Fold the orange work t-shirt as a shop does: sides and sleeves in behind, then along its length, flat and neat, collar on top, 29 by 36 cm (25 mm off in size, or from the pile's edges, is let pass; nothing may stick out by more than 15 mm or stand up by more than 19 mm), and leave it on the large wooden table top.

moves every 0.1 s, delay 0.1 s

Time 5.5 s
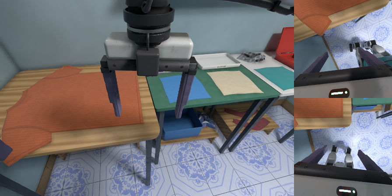C542 R501562304500600500600500497128e574506291 L415565280500600500600500497128e372502218 E502542

hold
B500500498
B500500492
B500500483
B500500475
R501500500 B500500467
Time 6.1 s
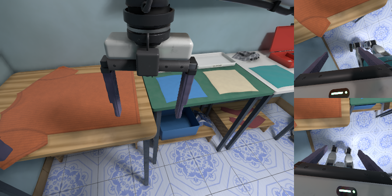C542 R501562304500600500600500497128e573506292 L415565280500600500600500497128e372502217 E502542

B500500459
L501500501 B500500452
B500500446
B500500440
R501500500 B500500435
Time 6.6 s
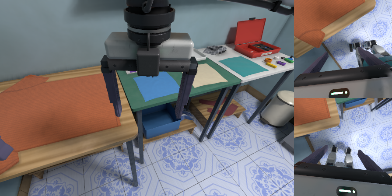C542 R501562304500600500600500497128e573506293 L415565280500600500600500497128e372501215 E502542

B500500430
B500500426
B500500423
B500500421
B500500419
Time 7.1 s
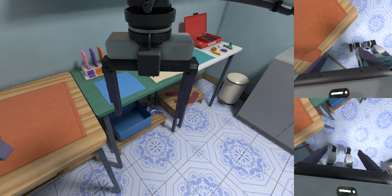C542 R501562304500600500600500497128e572506293 L415565280500600500600500497128e372501215 E502542

B500500419
B500500419
B500500420
B500500422
B500500425
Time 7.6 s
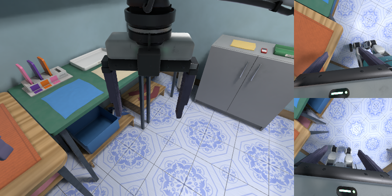C542 R501562304500600500600500497128e572506293 L415565280500600500600500497128e372501215 E502542

B500500429
B500500434
B500500439
B500500444
B500500450
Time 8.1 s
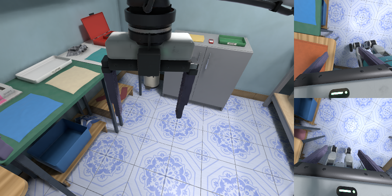C542 R501562304500600500600500497128e575506291 L415565280500600500600500497128e373501219 E502542

B500500458
R499500500 B500500465
B500500473
B500500481
L499500499 B500500489
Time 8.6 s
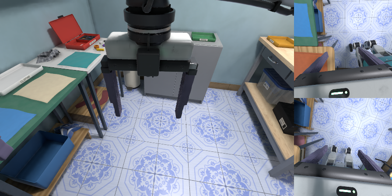C542 R501562304500600500600500497128e574506292 L415565280500600500600500497128e372501218 E502542

R499500500 B497500496
B487500500
B472500501
B457500500
B449500500
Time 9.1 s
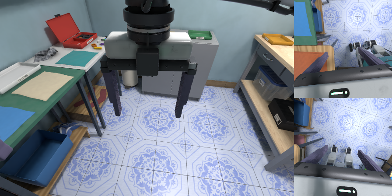C542 R501562304500600500600500497128e574506293 L415565280500600500600500497128e372502220 E502542

B450500500
B457500500
B469500500
B486500500
B498500503
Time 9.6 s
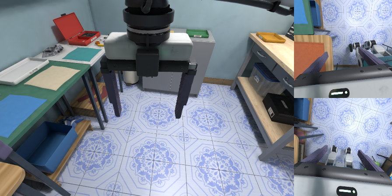C542 R501562304500600501600500497128e574506292 L415565280500600501600500497128e372502219 E502542

B502500508
B502500516
B500500524
B499500531
B499500538
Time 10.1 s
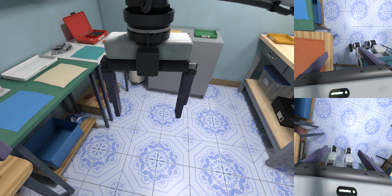C542 R501562304500600500600500497128e575506291 L415565280500600500600500497128e372502220 E502542

L499500499 B500500544
R499500500 B500500550
B500500556
B500500562
B500500566
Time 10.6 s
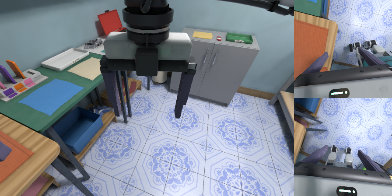C542 R501562304500600500600500497128e576506290 L415565280500600500600500497128e372502221 E502542

B500500570
B500500574
B500500577
B500500579
B500500581
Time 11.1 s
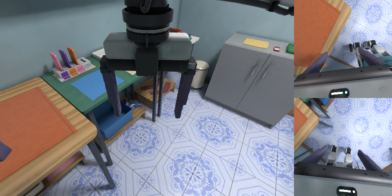C542 R501562304500600500600500497128e576506289 L415565280500600500600500497128e372502222 E502542

B500500582
B500500583
B500500582
B500500581
B500500579
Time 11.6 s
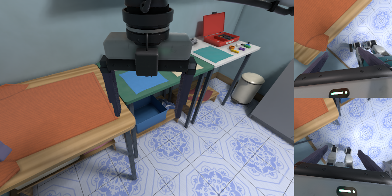C542 R501562304500600500600500497128e576506289 L415565280500600500600500497128e372502222 E502542

B500500577
B500500574
B500500571
B500500567
B500500562
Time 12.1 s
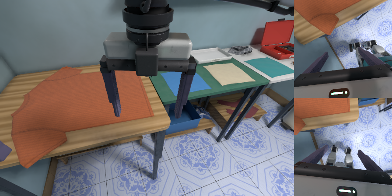C542 R501562304500600500600500497128e574506291 L415565280500600500600500497128e372502218 E502542

B500500556
B500500550
B500500545
B500500538
B500500531
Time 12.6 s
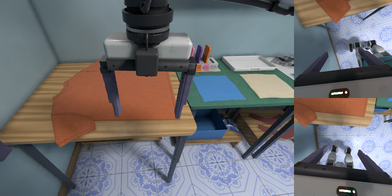C542 R501562304500600500600500497128e575506290 L415565280500600500600500497128e372502220 E502542

B500500524
R501500500 L501500501 B500500517
B500500510
hold
hold
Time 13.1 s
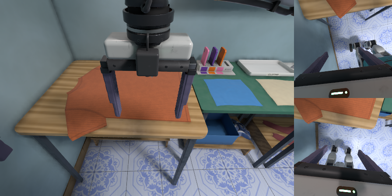C542 R501562304500600500600500497128e574506291 L415565280500600500600500497128e372502218 E502542

hold
L500501501
L501503504501500499500
L503506509502499498500
L505510515504499497500e494511509
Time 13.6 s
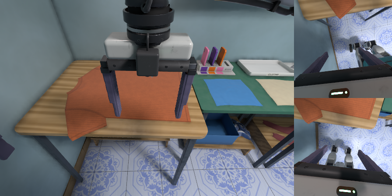C542 R501562304500600500600500497128e574506291 L416567282502600501600498498128e372503219 E502542

L508514520505498495500e491517512
L510517524506498494500e491520513
L512519527507497493500e491523514
L515522531508496491500e489530514
L518524533509495489500e490535515
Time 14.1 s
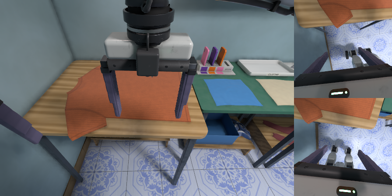C542 R501562304500600500600500497128e574506291 L421575294512599512599488502128e368511225 E502542

L521526535510493487500e491540513
L523526536510492485500e492546510
L525526536511491484500e494553508
Re499500500 L525525536511489483500e498559504
L524524534511487481500e503558499
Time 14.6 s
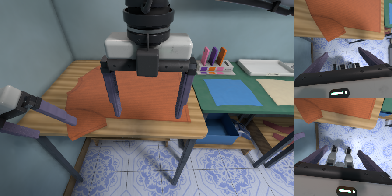C542 R501562304500600500600500497128e574506291 L433591315536587535590458513128e364540232 E502542

L521523531510486480500e505555490
L517521528510484480500e509553485
L512520524510482480500e513552478
L506519519509482480500e517550471
L500519514509481481500e521546466
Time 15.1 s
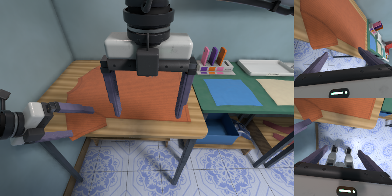C542 R501562304500600500600500497128e574506291 L441602328549564559565428524128e367563226 E502542

L494518508508480482500e525541461
L489517501508480483500e528535457
L484517496507481485500e531529455
L481517490506481488500e533524455
L479516486506482490500e535518455
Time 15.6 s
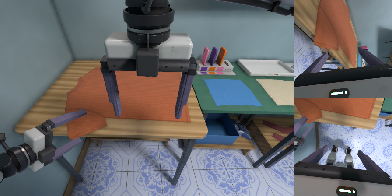C542 R501562304500600500600500497128e574506291 L435612330539539583528409529128e381584205 E502542

L480514481506484491500e536512456
L480513478505485493500e536506459
L481512476504486495500e535502462
L483510475504487496500e533499466
L486509476503489497500e531497470
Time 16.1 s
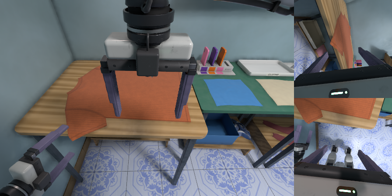C542 R501562304500600500600500497128e574506291 L424620316515525596506403524128e404588179 E502542

L489507477502491498500
L491505479502493499500
L493504482502495500500
L494504486501496500500
L496503490501497500500
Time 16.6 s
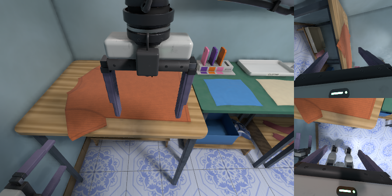C542 R501562304500600500600500497128e574506291 L419622306504521598501402521128e414585169 E502542

L498501494500498500500
hold
hold
hold
R504501504500501500492
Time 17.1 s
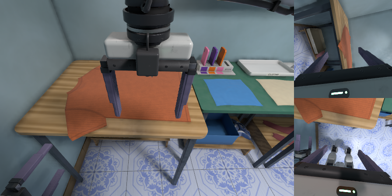C542 R501562304500600500600500497128e574506291 L419623304502521598501402521128e418584167 E502542

R508503508500503500484 L500500500
R512504512500504500500
R514505514500504500476
R517507516500505500500
R518509518500506500493
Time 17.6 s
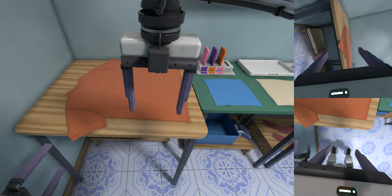C542 R508565311500600500600500490104e579508291 L419623304502521598501402521128e418584167 E502542

R520510521500507500500
R521511522500508500492
R522514523500509500500
R523516524500509499492
R523517525500509499500
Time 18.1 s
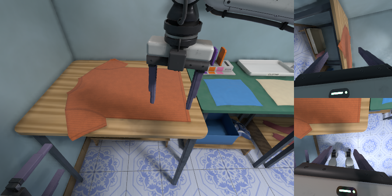C542 R519572323500600499597500475081e586514291 L419623304502521598501402521128e417584167 E502542

R522519525501509500492
R521521524501510500500
R521522524500510500492
R519522524500510500500
R517523523501510500493e503509501
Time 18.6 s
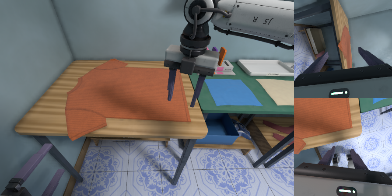C542 R530582335500600499591500459065e590519291 L419623304502521598501402521128e418584167 E502542

R516525522501510500500e501509502
R515527521501510500497
R514529519501509500500
R513529518500509500500
R511528517500508500500
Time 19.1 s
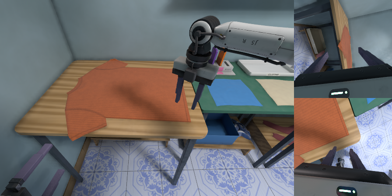C542 R538597347500600500582500443055e590526293 L419623304502521598501402521128e418584167 E502542

R509528515501508499500
R508526513501507499500
R507524512501506500500
R506522510500506500500
R505520508500505500500
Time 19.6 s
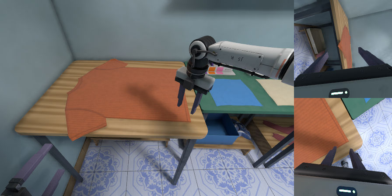C542 R543611355500600500573500432055e587534295 L419623304502521598501402521128e418584167 E502542

R504516507501504500500
R503512505501503500500
R501506503
R500502501
hold
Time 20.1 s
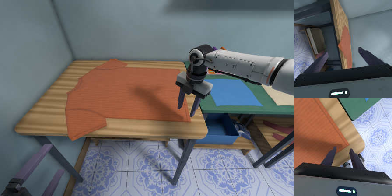C542 R544618357500600500569500428055e585538296 L419623304502521598501402521128e418584167 E502542

hold
R500501500 L500501502500500500494
R500502500 L500503504500500500488
R500503501 L500505506
R500504501 L500506507500500500494
R500504501500501500500 L500506509
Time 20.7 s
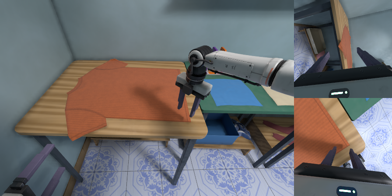C542 R544619358500600500569500428055e585539296 L418624306502521598501402521111e418586168 E502542

R501504502500501500503 L500506510500500500494
R501505502 L499507511
R500506502 L499507512500500500494
R500506502 L500508513
R501506502500501500500 L500507514500500499494
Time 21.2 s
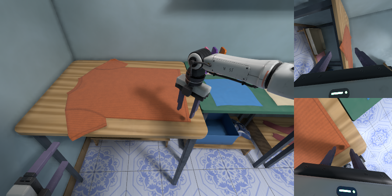C542 R544622358500600500569500427058e584540296 L418628312502521598501402521099e417591173 E502542

R501507502 L500506515
R500507501 L500505516500500500494
R500507502 L500505516
R500506502 L500504516500500500494
R500506502500501500500 L500503516
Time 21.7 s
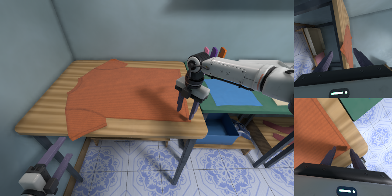C542 R545626360500600500568500427058e582543296 L418631321502520598500402520081e417598183 E502542

R501506502 L500503516
R501507502 L501502515
R501506502 L500502514
R500505502 L500502513
R500504501500501500500 L500501512
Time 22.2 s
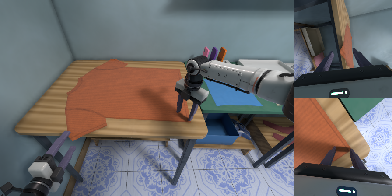C542 R545629361500600500567500426058e581545297 L418633329502520598500402520081e417602189 E502542

R500504501 L500501511
R500504501 L501501510
R500503501 L501500508
R501502501 L500500505
L500500503
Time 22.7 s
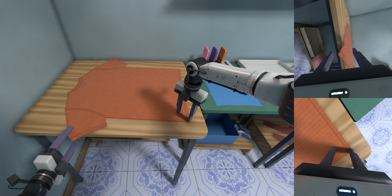C542 R545631361500600500567500426058e579546297 L418633335502520598500402520081e417605195 E502542

R500501500 L500500501
hold
hold
L500500500500500500485
hold
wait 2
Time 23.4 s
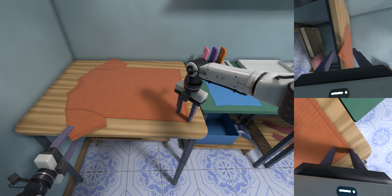C542 R545631361500600500567500426058e579546297 L418633335502520598500402520073e417605195 E502542

L500500500500500500485
hold
L500500500500500500485
hold
L500500500500500500487
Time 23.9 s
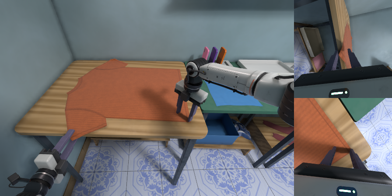C542 R545631361500600500567500426058e579546297 L418633335502520598500402520036e417605195 E502542

hold
L500500500500500500490
hold
L500500500500500500494
L500500500500500500494
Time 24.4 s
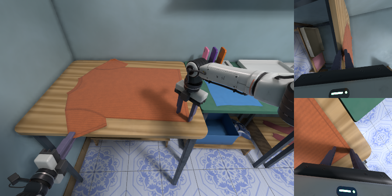C542 R545631361500600500567500426058e579546297 L418633335502520598500402520013e417605195 E502542

hold
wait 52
R500501500
R500502500
R500502500
R500502500
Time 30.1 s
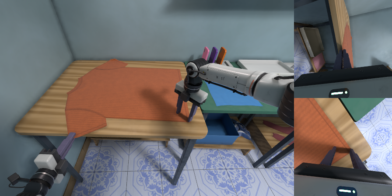C542 R545632361500600500567500426058e579546297 L418633335502520598500402520004e417605195 E502542

hold
R500501500
R500501500
R500502500500500500494
hold
R500502500
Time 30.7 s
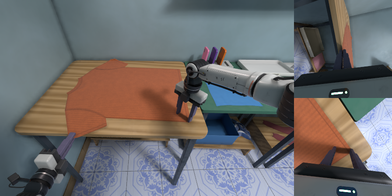C542 R545632361500600500567500426058e579547297 L418633335502520598500402520004e417605195 E502542

hold
hold
hold
R500503500500500500494
R499503501
R498502502500500500495
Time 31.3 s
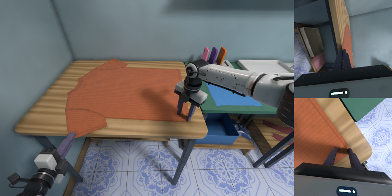C542 R545632362500600500567500426047e579547297 L418633335502520598500402520004e417605195 E502542

R498503502
R498503502500500500494
R497503502
R497503502500500500495
R498503502
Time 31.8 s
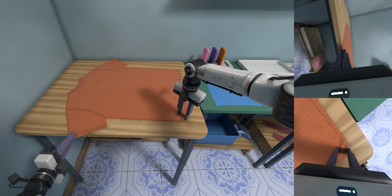C542 R544632363500600500567500426031e577547297 L418633335502520598500402520004e417605195 E502542

R498503502500500500495
R497504503
R497504502500500501494
R497504502
R498504502499500500495
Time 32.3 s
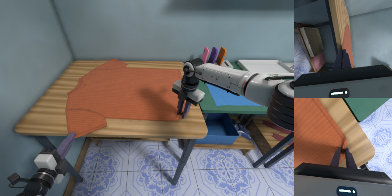C542 R543632364500600501567501425020e575548298 L418633335502520598500402520004e417605195 E502542

R498504502
R498504502500500500495
R497504502
R497505502500500500497
R497505502
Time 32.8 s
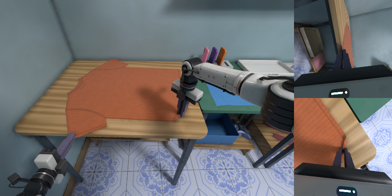C542 R542632365500600500567500425006e572548298 L418633335502520598500402520004e417605195 E502542

R498504502500500500495
R497505502
hold
R498504500
hold
